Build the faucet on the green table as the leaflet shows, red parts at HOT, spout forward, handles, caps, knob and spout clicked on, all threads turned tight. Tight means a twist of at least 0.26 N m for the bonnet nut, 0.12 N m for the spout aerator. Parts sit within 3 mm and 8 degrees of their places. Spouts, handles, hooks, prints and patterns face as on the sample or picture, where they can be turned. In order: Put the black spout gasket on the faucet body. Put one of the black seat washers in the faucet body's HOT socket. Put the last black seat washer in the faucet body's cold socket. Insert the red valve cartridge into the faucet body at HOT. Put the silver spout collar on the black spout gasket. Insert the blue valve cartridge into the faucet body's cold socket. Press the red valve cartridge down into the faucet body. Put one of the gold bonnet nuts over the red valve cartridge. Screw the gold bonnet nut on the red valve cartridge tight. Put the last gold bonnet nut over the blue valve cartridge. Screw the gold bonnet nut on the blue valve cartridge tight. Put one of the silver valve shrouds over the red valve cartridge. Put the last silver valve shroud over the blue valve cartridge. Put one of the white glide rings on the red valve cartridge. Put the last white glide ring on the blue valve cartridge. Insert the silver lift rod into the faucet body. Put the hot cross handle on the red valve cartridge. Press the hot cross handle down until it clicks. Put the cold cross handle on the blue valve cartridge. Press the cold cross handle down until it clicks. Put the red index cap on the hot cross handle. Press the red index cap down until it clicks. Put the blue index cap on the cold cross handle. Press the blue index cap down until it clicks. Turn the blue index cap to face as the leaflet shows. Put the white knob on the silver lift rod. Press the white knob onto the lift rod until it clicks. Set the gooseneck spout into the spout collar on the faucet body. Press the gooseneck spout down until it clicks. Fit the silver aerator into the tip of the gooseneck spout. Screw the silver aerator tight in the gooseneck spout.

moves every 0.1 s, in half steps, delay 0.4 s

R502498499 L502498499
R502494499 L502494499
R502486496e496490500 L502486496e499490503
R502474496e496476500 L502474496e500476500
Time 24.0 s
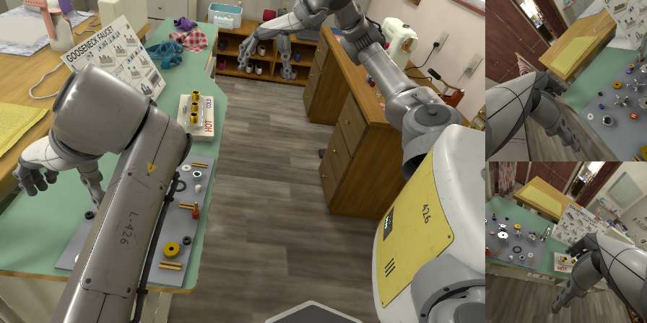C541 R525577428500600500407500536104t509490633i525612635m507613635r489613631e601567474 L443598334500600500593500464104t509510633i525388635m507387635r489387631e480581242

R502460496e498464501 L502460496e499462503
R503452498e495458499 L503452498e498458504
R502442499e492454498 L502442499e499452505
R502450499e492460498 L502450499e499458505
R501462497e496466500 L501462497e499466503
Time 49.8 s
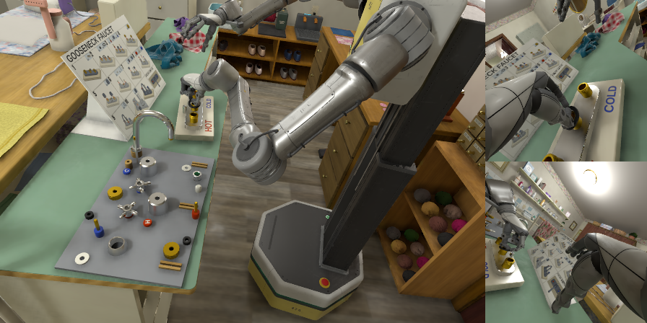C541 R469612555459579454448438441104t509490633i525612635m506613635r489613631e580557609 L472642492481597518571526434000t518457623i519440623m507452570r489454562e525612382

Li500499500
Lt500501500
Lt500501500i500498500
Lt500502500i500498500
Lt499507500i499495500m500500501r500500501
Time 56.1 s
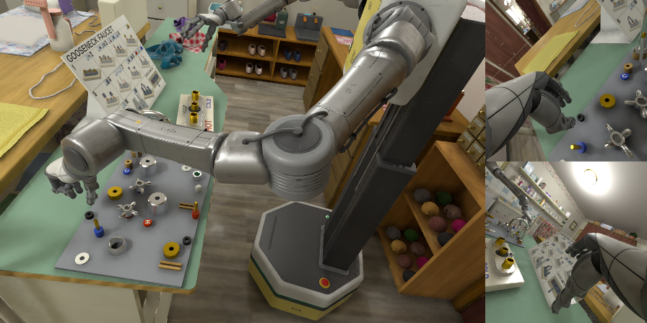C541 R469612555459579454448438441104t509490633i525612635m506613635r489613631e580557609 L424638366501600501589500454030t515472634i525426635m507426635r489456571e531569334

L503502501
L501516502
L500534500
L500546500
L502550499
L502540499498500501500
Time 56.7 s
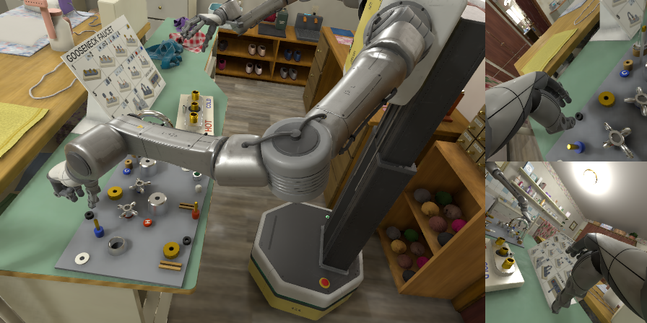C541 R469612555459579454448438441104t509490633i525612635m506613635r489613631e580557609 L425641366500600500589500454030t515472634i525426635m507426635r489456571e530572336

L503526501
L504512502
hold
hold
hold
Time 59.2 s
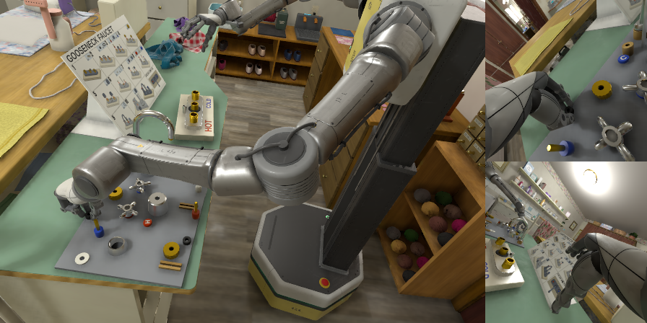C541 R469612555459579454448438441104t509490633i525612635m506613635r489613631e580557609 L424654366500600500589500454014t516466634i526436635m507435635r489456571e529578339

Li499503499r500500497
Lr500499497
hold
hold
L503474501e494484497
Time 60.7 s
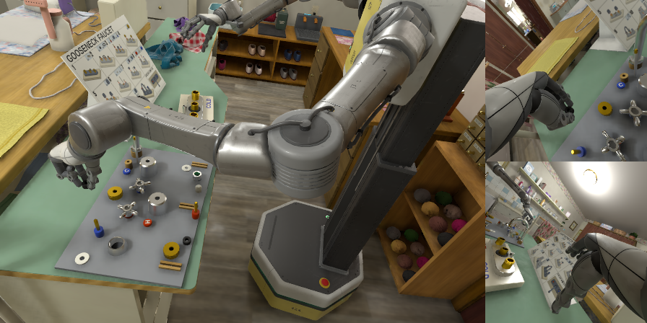C541 R469612555459579454448438441104t509490633i525612635m506613635r489613631e580557609 L427627372499600500589500454012t516464634i525436636m507436636r489455564e532564332

L559454614
L559466618
L560478620
L560492620502502499500e455534549
L562506619
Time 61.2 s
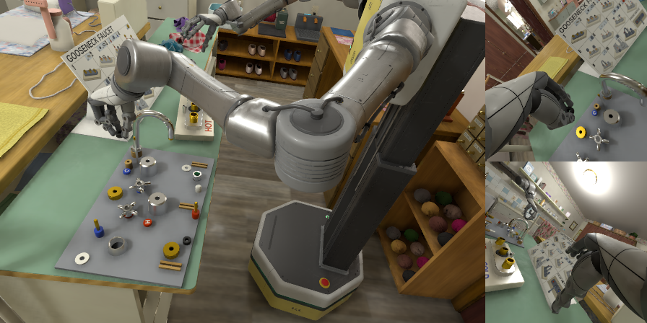C541 R469612555459579454448438441104t509490633i525612635m506613635r489613631e580557609 L443609403499600500589500454012t516465635i526437635m507436636r489454563e531560332

L561520617500502500500
L560532615500502500500
L559538614
L557544610501502497500
L555554602500502500500
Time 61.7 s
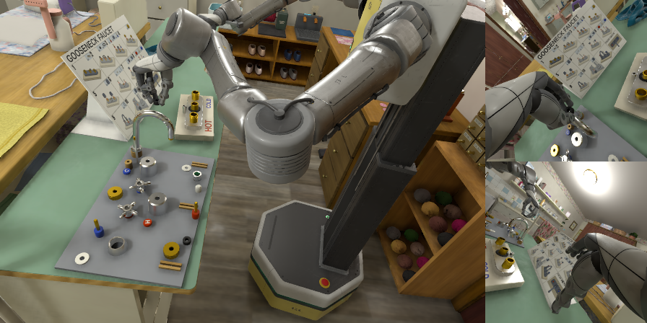C541 R469612555459579454448438441104t509490633i525612635m506613635r489613631e580557609 L457606432500600500588500453012t516465635i526436635m507436636r489454563e522568342

L548564588
L532572555e505552548
L515576521
L504562502
L502542496
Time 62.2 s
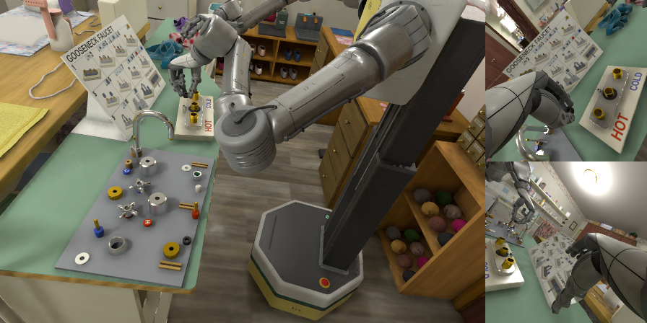C541 R469612555459579454448438441104t509490633i525612635m506613635r489613631e580557609 L472617462500600500588500452012t516465635i526436635m507436636r489454563e513586364

L502520496
L501506497
hold
hold
hold
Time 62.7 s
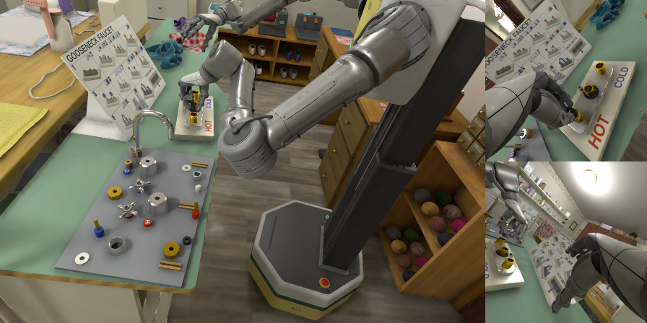C541 R469612555459579454448438441104t509490633i525612635m506613635r489613631e580557609 L477635470500600500588500452012t516465635i526436635m507436636r489454563e516596371

hold
hold
L501498495
hold
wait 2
L502502499
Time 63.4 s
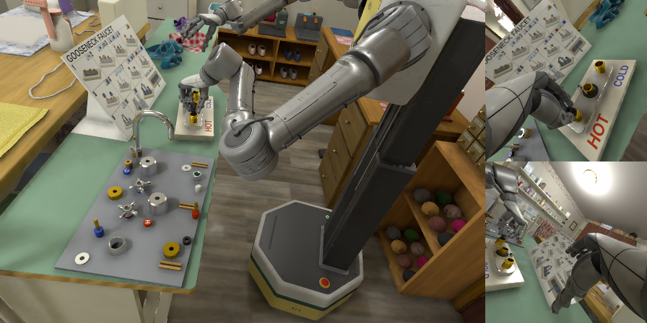C541 R469612555459579454448438441104t509490633i525612635m506613635r489613631e580557609 L476636470500600500588500452012t516465635i526436635m507436636r489454563e517597371

L502506499
L501506497
L501504497
L501506497
L502506499
L502504499
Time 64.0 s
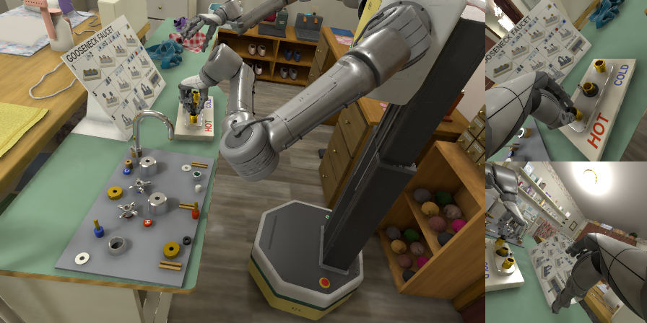C541 R469612555459579454448438441104t509490633i525612635m506613635r489613631e580557609 L476636469500600500588500452012t516465635i526436635m507436636r489454563e517597370

hold
hold
Lt501497499i500501499m500502499
Lt500501500i500501500m500501500
Li500499500m500499500
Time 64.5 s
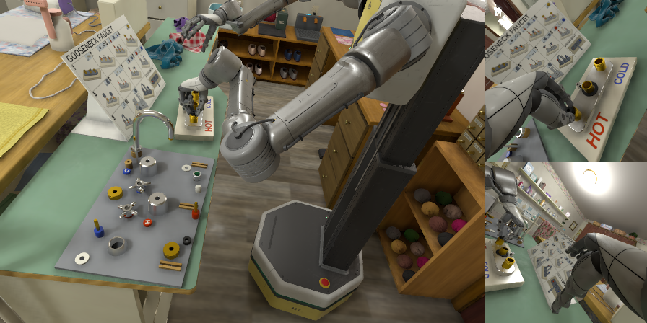C541 R469612555459579454448438441104t509490633i525612635m506613635r489613631e580557609 L476638469500600500588500452012t516465635i526437635m507436636r489454563e518598370

L503498498
Lt500501500i500498500m500498500
L501496497i500498500m500498500
L501484497t500503500i500497500m500496500
L502474499t500502500i500497500m500496500r500500501
L502478499t500501500m500498500r500501504
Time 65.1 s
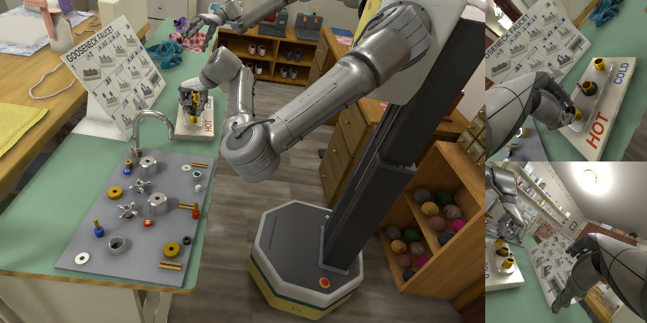C541 R469612555459579454448438441104t509490633i525612635m506613635r489613631e580557609 L476638469500600500588500452015t516466635i526435635m507435636r489454563e518598370

Lt500499500r500501505
Lr500501505
Lr500501504
Lt501497500i500502500m500502500
L503500498t501494500i500505500m500505500
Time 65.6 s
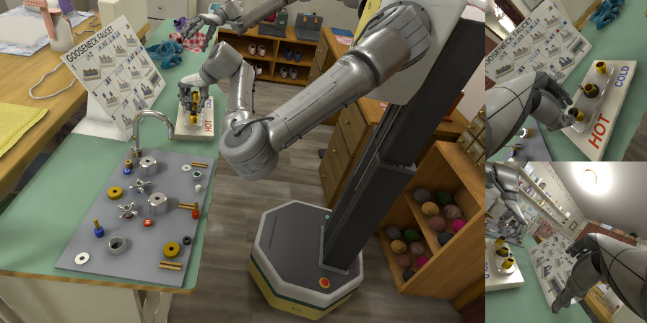C541 R469612555459579454448438441104t509490633i525612635m506613635r489613631e580557609 L476634469500600500588500452021t515468635i526431635m507431635r489455567e517596370

L504500495t501494500m500505500
L504500495t501494500i499505500m500506500
Lt501495500i499505500m500506500
Lt501495500i500505500m500506500
L502500499t501495500i500506500m500506500
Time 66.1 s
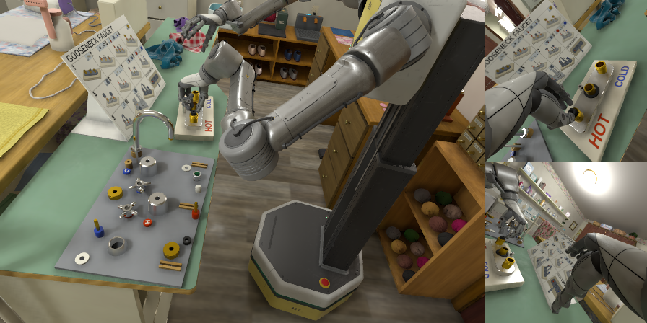C541 R469612555459579454448438441104t509490633i525612635m506613635r489613631e580557609 L476634469500600500588500452013t516464635i526435635m507434636r489456571e517597370

L502504499m500502500
L502510499t501495498i499503499m500503498r500500499
L501512497t501490497i499505498m499505498r500500497
L502512496t501488496i499506498m499507498r500500497
L502514496t501491497i499505498m500504498r500500497
